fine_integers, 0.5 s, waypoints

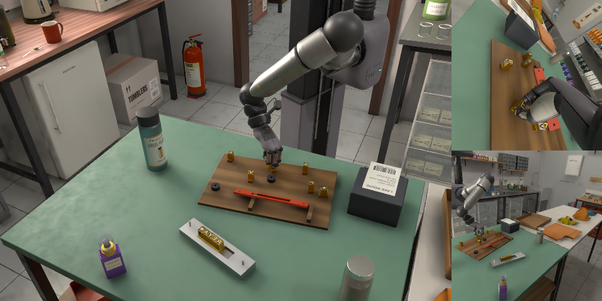R 127 -461 38, 0 0 -100, 97 -24 0, 6, tips 13 25 104, 13 49 106, 6 37 61, -8 34 55. Base. Camera 752 -1101 749, -64 49 -59, 63 77 -5
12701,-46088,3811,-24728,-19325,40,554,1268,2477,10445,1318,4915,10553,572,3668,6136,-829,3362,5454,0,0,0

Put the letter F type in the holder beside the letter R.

12991,-46590,7100,-25006,-19089,71,0,1360,3370,10196,1468,4105,10284,573,3672,5651,-828,3365,5069,-5,3,0
